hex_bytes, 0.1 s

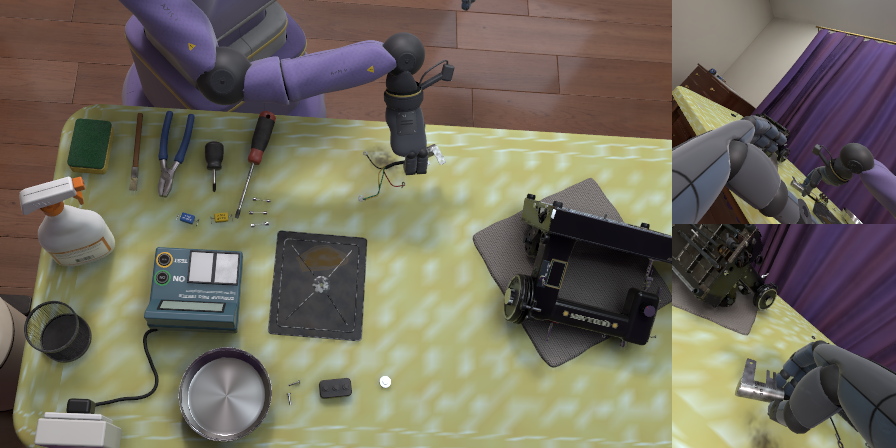R 227 1222 575, 9 100 -3, 8 -3 -100, 14, tips 16 25 105, 26 54 106, 7 54 106. L 278 1139 871, -52 4 -85, -82 22 52, 83, tips 17 11 104, 26 -92 107, 7 -92 107. Camera 1302, 7 94 34, 100 -7 0

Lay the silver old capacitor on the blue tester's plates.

7F78097C1800800800FE2800800800800800800800800800800800800800800800000800800800800800800800800800
